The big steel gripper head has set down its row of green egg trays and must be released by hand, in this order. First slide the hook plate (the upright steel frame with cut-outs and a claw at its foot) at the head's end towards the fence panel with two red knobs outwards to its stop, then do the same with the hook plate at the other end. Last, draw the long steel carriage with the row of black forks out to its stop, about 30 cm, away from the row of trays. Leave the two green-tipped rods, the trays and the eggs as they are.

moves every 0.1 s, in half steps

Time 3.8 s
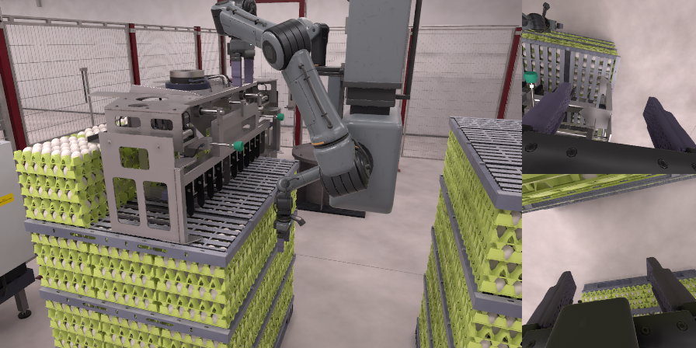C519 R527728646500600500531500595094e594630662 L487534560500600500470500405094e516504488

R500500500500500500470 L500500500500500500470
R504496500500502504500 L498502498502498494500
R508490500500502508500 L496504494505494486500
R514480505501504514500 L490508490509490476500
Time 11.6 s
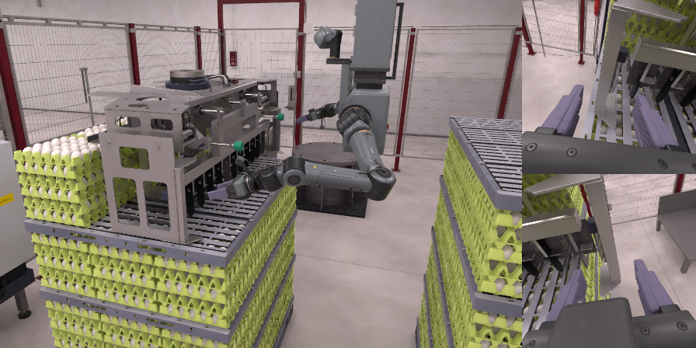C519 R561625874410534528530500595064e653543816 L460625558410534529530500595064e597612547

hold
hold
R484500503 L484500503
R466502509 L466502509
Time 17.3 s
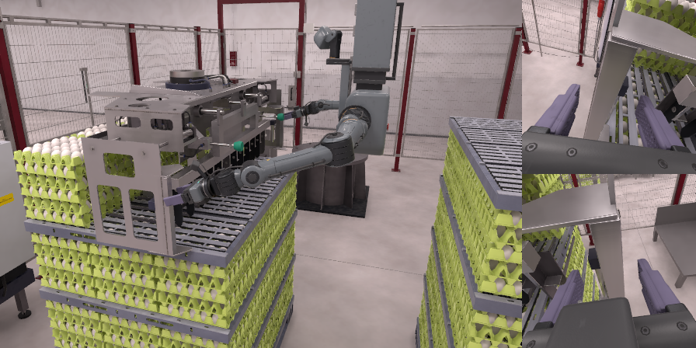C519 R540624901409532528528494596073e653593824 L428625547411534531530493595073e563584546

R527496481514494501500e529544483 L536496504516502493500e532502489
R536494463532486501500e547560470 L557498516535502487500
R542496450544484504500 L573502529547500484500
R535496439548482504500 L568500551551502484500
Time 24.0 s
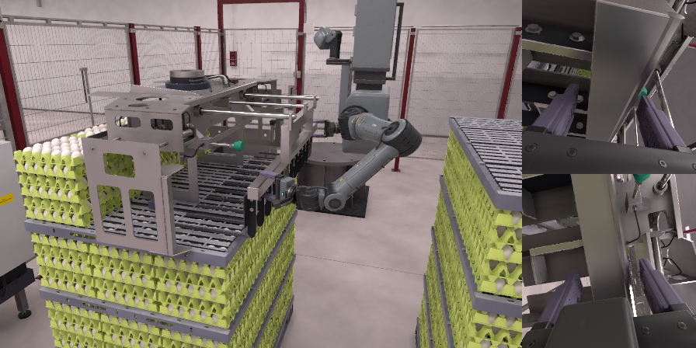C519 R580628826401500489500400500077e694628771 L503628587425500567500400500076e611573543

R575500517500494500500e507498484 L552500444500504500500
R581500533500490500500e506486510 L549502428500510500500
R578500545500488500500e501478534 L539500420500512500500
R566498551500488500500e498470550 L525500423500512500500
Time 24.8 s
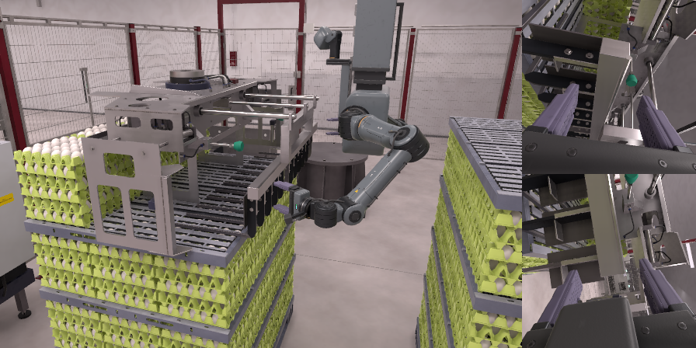C519 R604628842403500477500400500077e694619782 L515628561434500575500400500076e618578545

hold
L498500500
R500500500
hold
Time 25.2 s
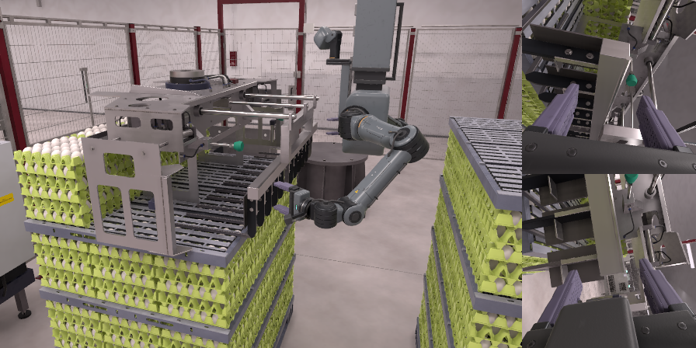C519 R604628842403500477500400500077e694618782 L515628561434500575500400500076e618578545

hold
hold
hold
hold
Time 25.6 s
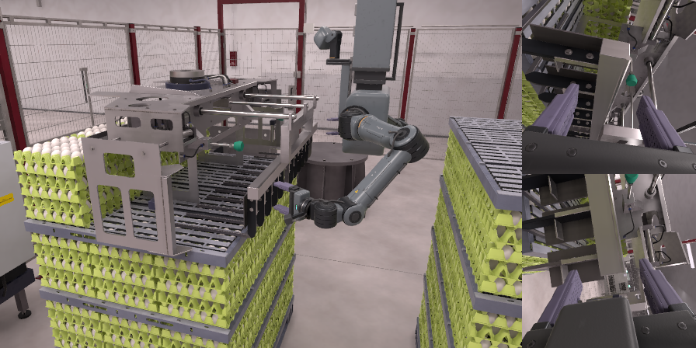C519 R604628842403500477500400500077e694618782 L515628561434500575500400500076e618578545

hold
hold
hold
hold
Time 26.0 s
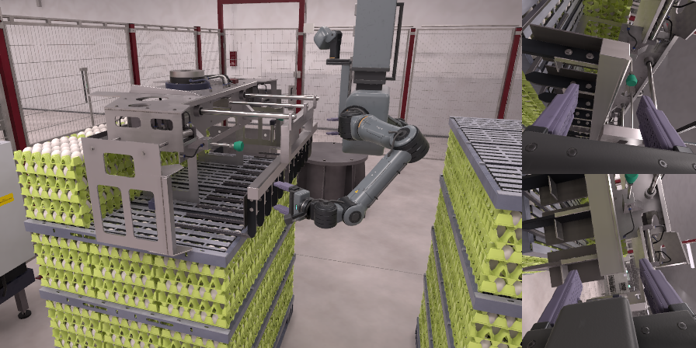C519 R604628842403500477500400500077e694618782 L515628561434500575500400500076e618578545

done
